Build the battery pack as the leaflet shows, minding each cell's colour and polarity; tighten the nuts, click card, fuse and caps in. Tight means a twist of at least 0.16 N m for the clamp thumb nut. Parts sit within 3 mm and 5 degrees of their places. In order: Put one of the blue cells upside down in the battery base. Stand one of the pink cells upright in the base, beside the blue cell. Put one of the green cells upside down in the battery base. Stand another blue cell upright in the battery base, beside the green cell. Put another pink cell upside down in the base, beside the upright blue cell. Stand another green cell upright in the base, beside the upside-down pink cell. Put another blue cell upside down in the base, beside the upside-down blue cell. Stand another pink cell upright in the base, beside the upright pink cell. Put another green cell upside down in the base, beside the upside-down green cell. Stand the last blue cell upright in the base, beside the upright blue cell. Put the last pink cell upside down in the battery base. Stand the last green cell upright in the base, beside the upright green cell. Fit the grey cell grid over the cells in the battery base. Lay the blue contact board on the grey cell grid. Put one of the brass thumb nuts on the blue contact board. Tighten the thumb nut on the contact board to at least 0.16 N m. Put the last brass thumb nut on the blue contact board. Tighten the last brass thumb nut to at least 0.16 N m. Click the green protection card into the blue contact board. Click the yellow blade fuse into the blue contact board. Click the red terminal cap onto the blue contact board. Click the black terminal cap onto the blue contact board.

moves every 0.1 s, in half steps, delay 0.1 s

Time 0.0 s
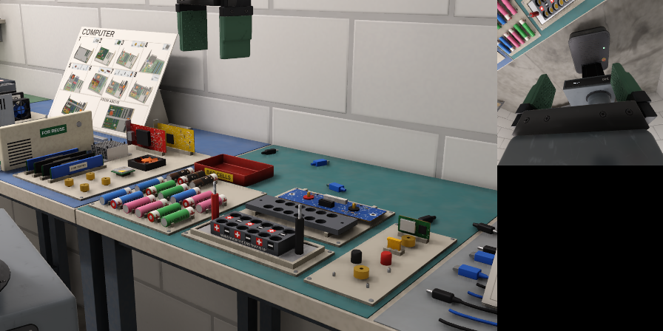C517 R488525453501600500555500417094e425457400

hold
B502500505
B508500518
B516501535
B524501551
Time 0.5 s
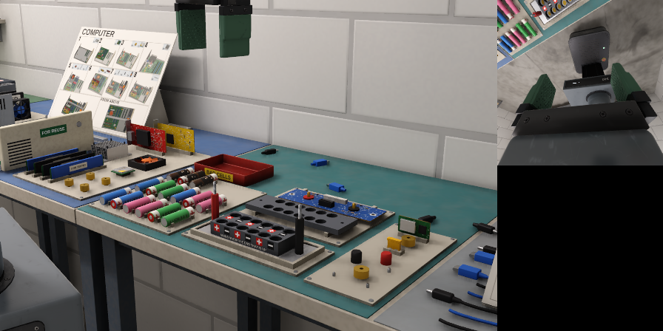C517 R488525457501600501558500419094e426457401

R499500504 B529502560
B531502565
B531502566
B529502560
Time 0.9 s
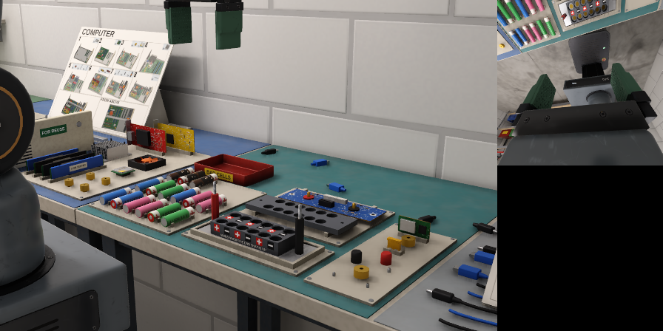C517 R483525480501600501572500431094e433457412

B525501551
B518501537
R500500498 B511500522
R501500496
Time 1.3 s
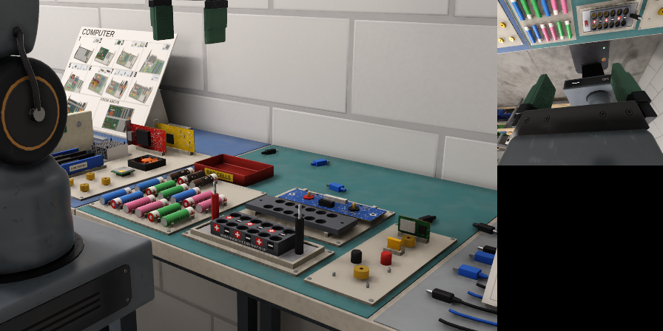C517 R476525496501600501581500442094e437457422

hold
hold
hold
hold
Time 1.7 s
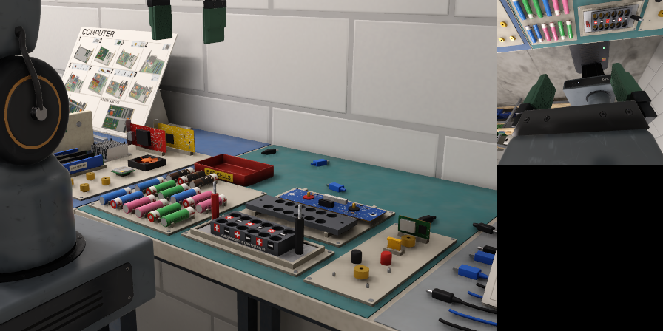C517 R476525496501600501582500442094e437457423

R499478504497488495460
R498464510492472489460
R499496518485452481460
R500540524480434475500
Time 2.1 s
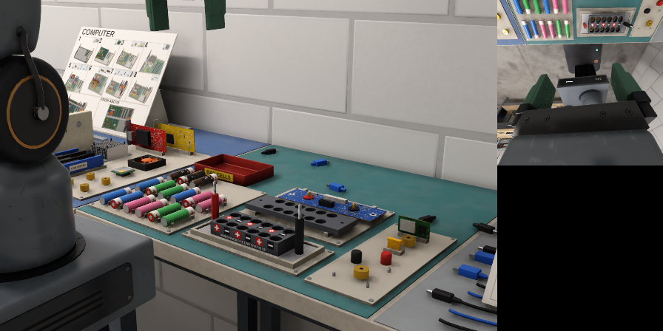C517 R476520498507600497589492455094e437457424

R500560528478424472500
R498562528478424470460
R497562530478424470460
R499562532478424470460
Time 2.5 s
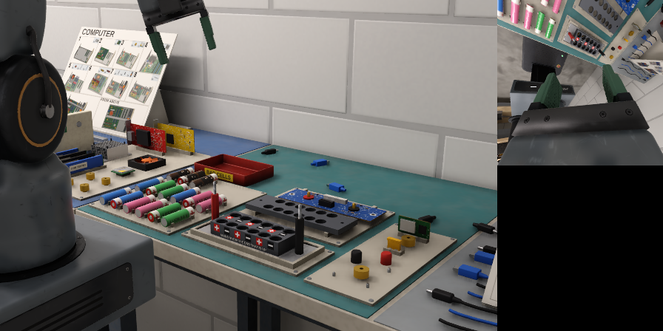C517 R476533504532594491594469512064e437458431

R499560532478424470462
R497560532478424472500
R497560534478426472500
R497560534478426470500
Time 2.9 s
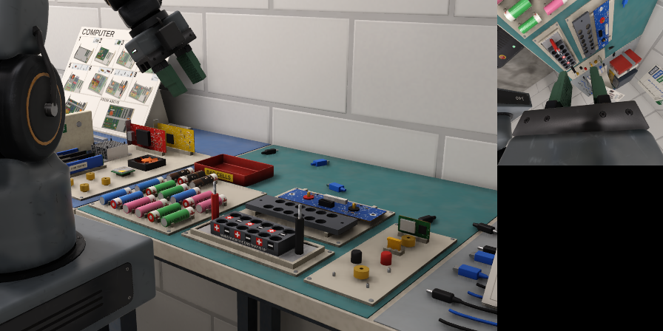C517 R475547511555583501562458566028e436460439

R494560536478424470500
R494562536478424472500
R494562536478424472500
R492560535478424470500
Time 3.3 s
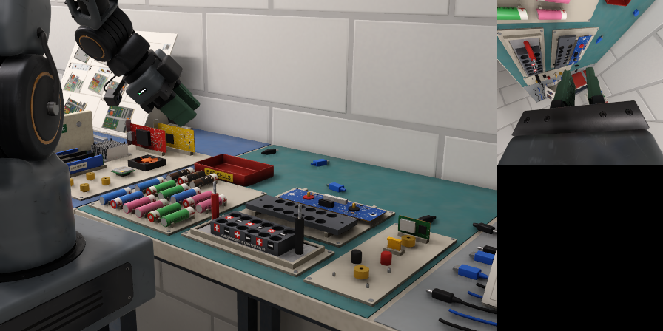C517 R474561520566571523505465594022e435464448

R490560537478424470500
R490564537478424472500
R490570535480428475500
R491576531482434475500
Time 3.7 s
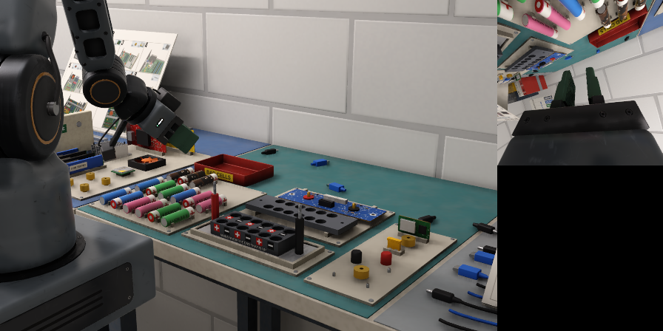C517 R472575528560563549446487583022e436470459

R495576519488454484500
R498570510495478493500
R501540504
R502512500
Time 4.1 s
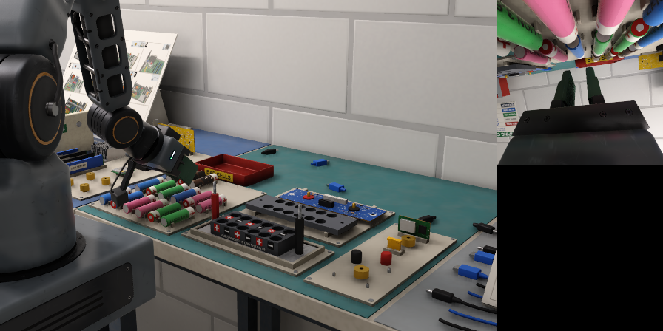C517 R470591532551562559424501565022e440480470

hold
hold
hold
R500500500
R498502500
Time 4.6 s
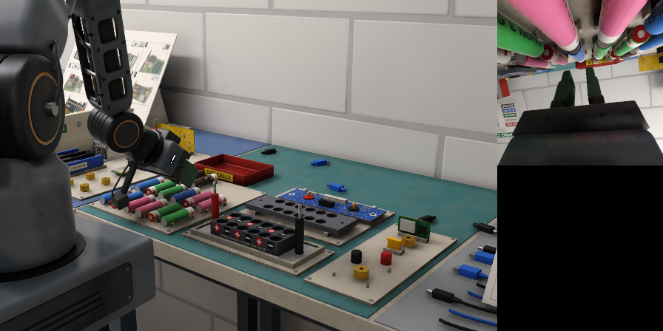C517 R470591532551562560424500565022e440481472

R492504499500498500500
R492512497
R496526497500498500500
R500532500
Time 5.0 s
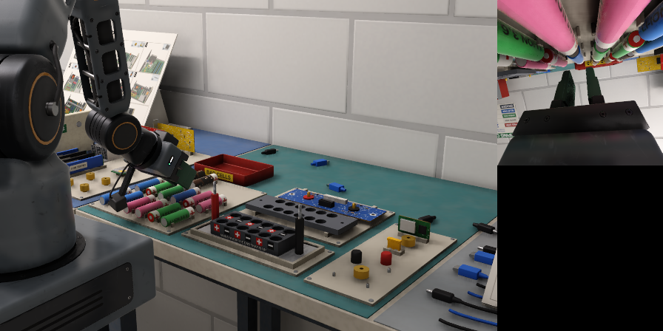C517 R469592531551562560424500564022e440482472

R500526500
R500516500
R500508502
R500502500500500500478
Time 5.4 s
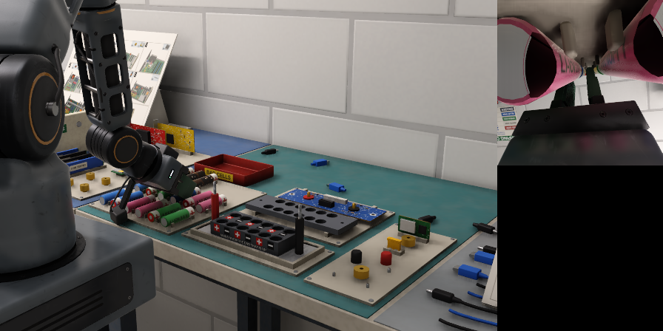C517 R469598531550562560423500564022e440487476

hold
hold
hold
hold
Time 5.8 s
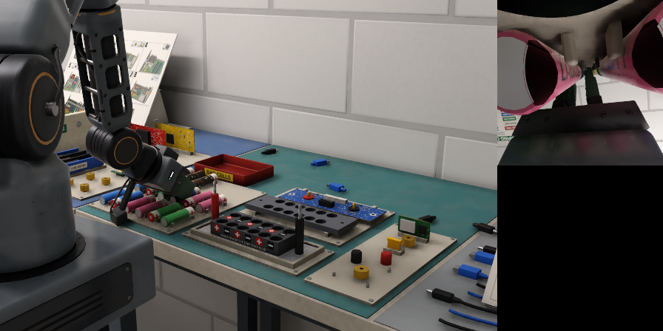C517 R469598531550562560423500564017e440487476

hold
hold
hold
R504466499502504500500
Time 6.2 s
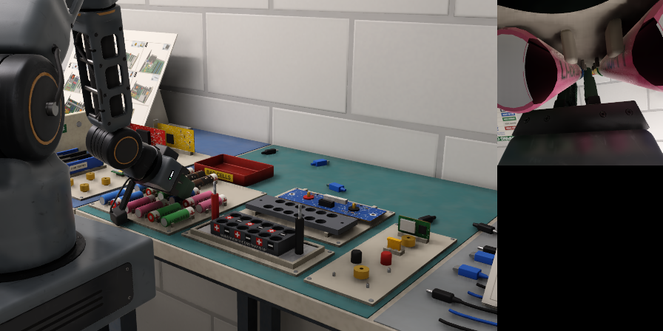C517 R469598531550562560423500564015e440487476

R512432500506510503500
R533428495520532513500
R556446493533556523500
R566466490540568527500
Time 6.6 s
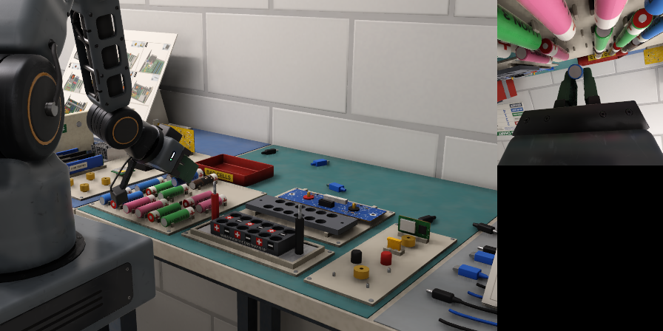C517 R472587531554560559431492572013e440479469

R565476484543570525500
R564482478545568525500
R563482475547568524500
R559484471548568520500
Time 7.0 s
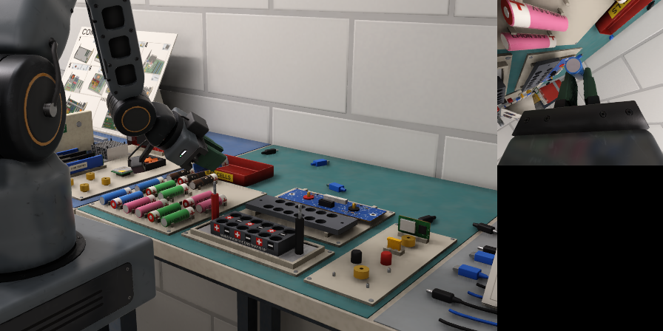C517 R487581527569556545480455587015e444478467

R556486468548568518500
R554488466548570516500
R551488461550570514500
R547490459551568512500
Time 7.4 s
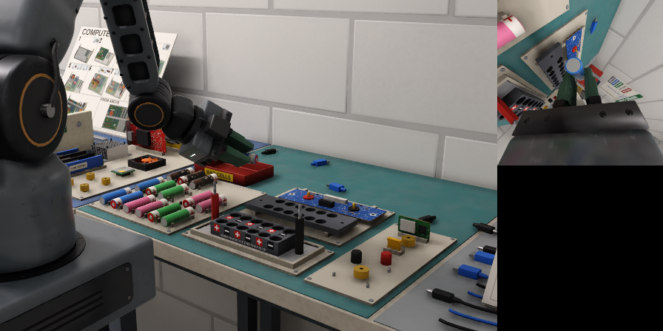C517 R500578520580554526529427562016e447478467

R543490458551568510500
R539492458550568506500
R533494455550568504500
R530494454550570502500
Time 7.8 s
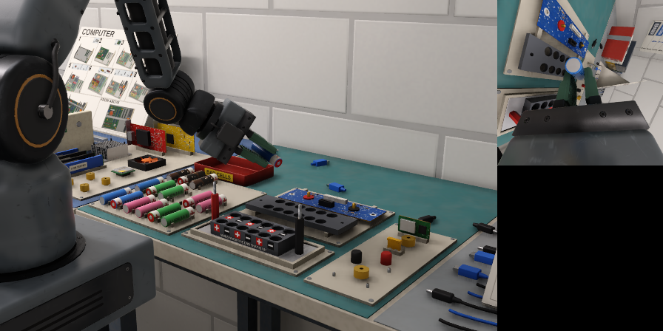C517 R509576511584555504554416507016e451478466

R527494456551570500500
R523498455549570498500
R517498454547570497500
R513498456545570495500
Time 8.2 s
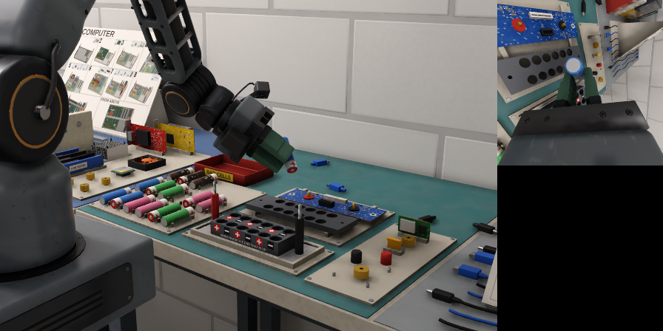C517 R515575501579558481542426448016e455478464

R511500457546572491500
R508502461544574489500
R502502462540574488500
R498502463538574488500
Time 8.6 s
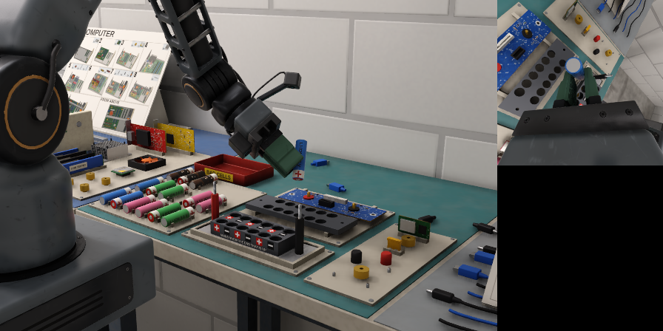C517 R518575491567564462499450413016e458478463

R497502467539576486500
R495502471537576486500
R490502472533576485500
R487508478529578484500
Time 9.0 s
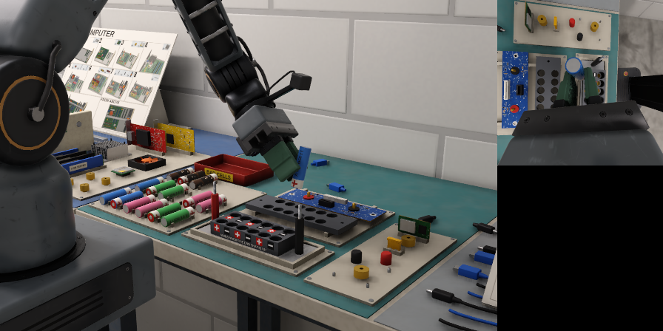C517 R517576484547572449445479419016e462479461

R487518482527574484500
R492542489518550489500
R495558495507526495500
R498542500502510498500
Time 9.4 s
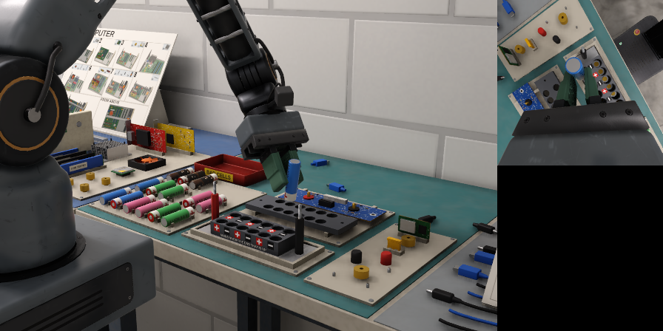C517 R515580480527578444411499455016e466481461

R500514500
hold
hold
hold
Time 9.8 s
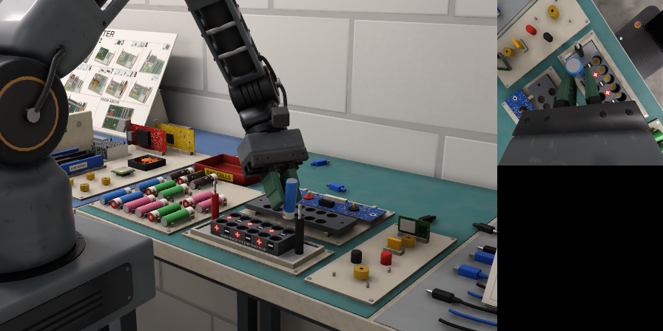C517 R514586479525579444409500459016e468484463

hold
R501502496490500496500
R501504492483500493500
R501504494
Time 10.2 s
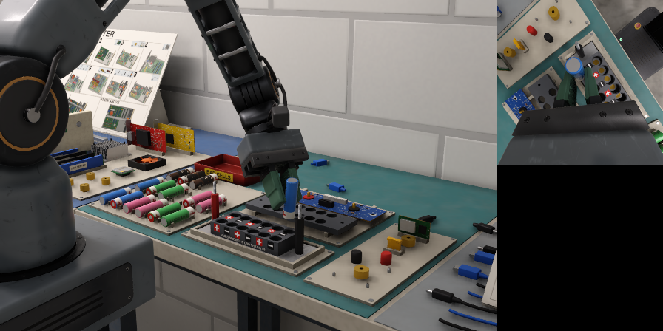C517 R514586479526577442409500459016e468485463

R499504496496500497500
R498522498
R500540500
R500530500
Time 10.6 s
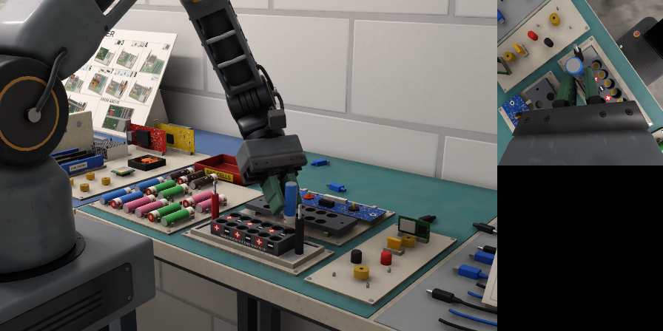C517 R514589478528573438409500459016e469487466

R500510498
hold
hold
R500498500
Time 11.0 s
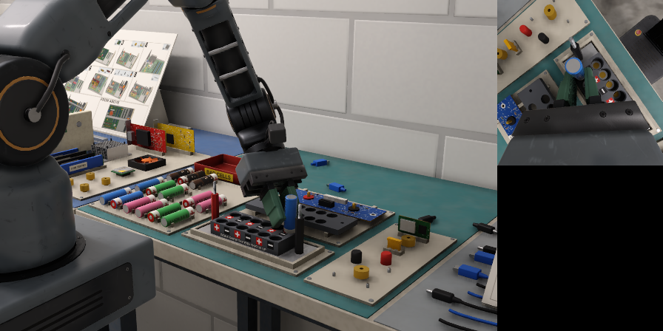C517 R514593478528573438409500459016e470490467

R500496500500500500510
R500498500500500500506
hold
hold
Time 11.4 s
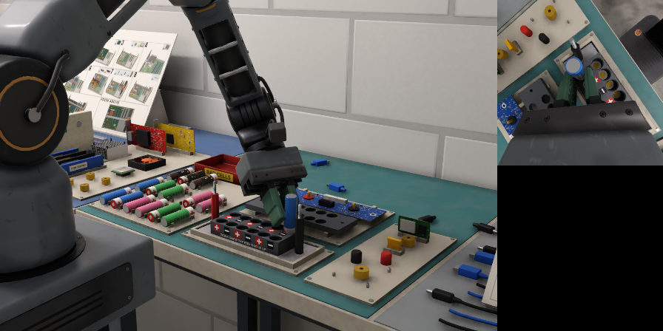C517 R514592478528573438409500459016e470490467

hold
hold
hold
hold
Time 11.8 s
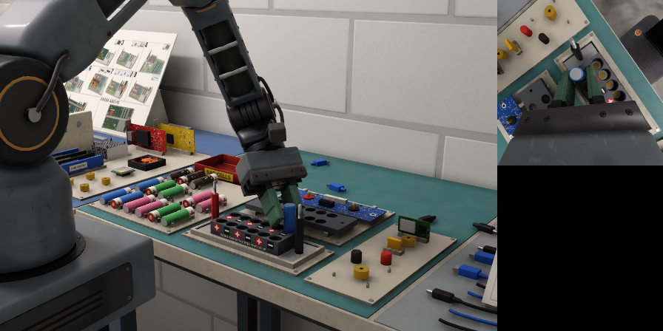C517 R514592478528573438409500459022e470490467

hold
hold
hold
hold
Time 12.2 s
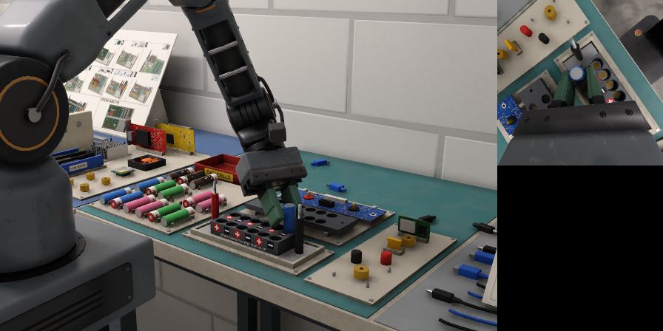C517 R514592478528573438409500459022e470490467

R500468500
R502436502498496502500
R506414503493480505500
R511414506486460510500
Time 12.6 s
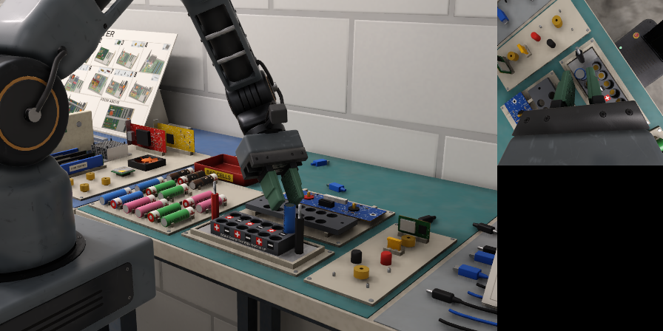C517 R515583478529573438410499456022e468486464

R516440513477442515500
R520474517471432516500
R519492523469428517500
R514494527465428517500
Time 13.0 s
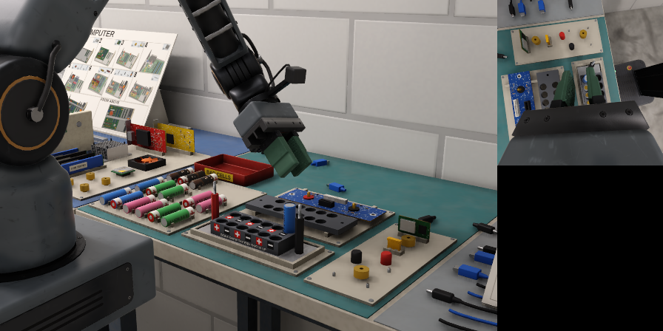C517 R518572481549566443439480423022e462479461

R510494528463428516500
R507498532461430516500
R505496535459430514500
R502498537458432512500
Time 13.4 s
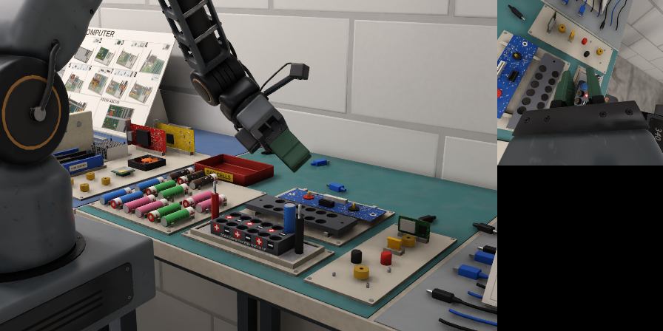C517 R520571488569559457489450414022e459478461

R498498538456432511500
R494498540454434509500
R489498541452434507500
R485500544452434507500
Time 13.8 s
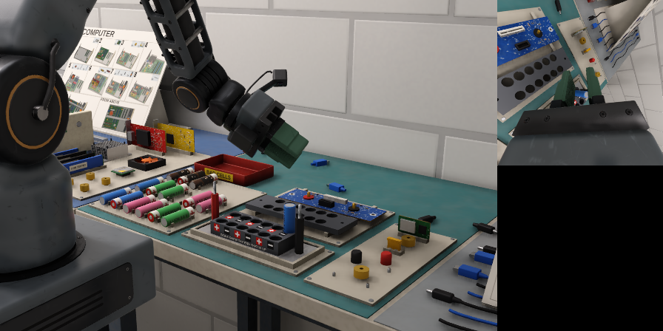C517 R520571497582553477533425442022e456477462

R481502544451436502500
R477504543449436500500
R473506542449436500500
R469506540450436496500
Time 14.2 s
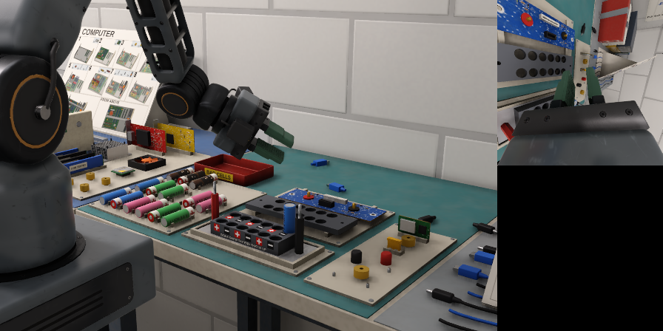C517 R515571506587550500550413496022e453477463

R465508539450436494500
R462510538451436492500
R458510536449436490500
R454512533449438488500
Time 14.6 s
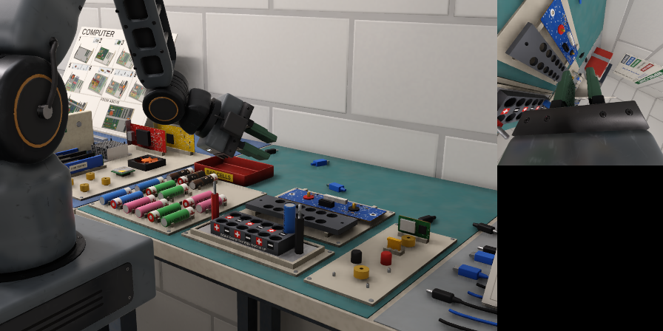C517 R507573515584550523533421551022e450476463

R453514531452438486500
R449514528452436484500
R446514524452436482500
R444516521454436481500
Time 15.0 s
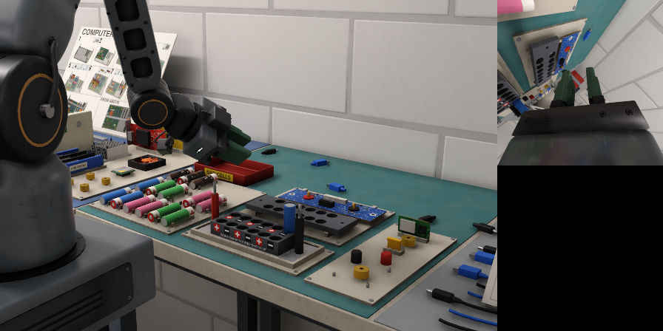C517 R496576522574553541492446584022e447475464

R443518517455436479500
R441520513457434477500
R440528509459434475500
R442538505463440478500
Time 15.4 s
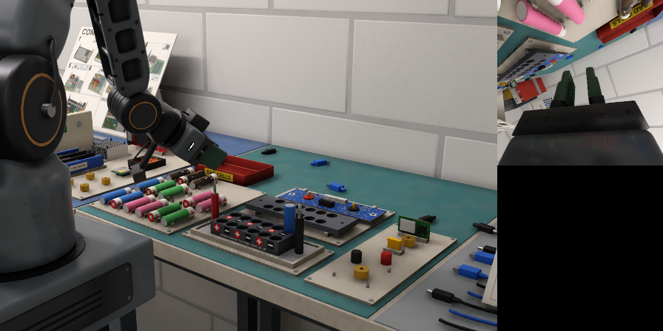C517 R483580525560558556443481580022e445475464

R461554504474460484500
R482560501489480492500
R494540499
R500512500500498500500
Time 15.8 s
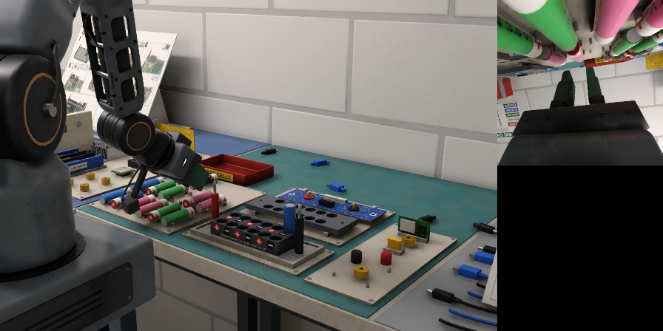C517 R476592526551561561423500564022e444480470

hold
hold
R500514498
R500528498
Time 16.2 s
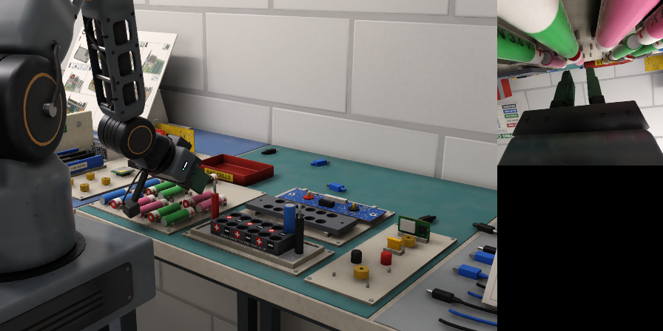C517 R476592526550561561423500564022e444481471

R500528500
R500520500
R500510500
R500504500500500500478
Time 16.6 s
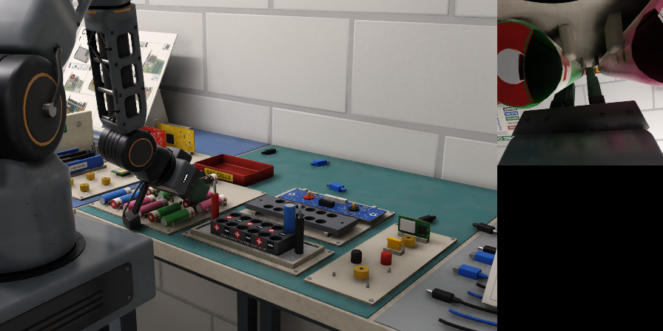C517 R476598526550561561423500564022e445485474

hold
hold
R502500500
hold
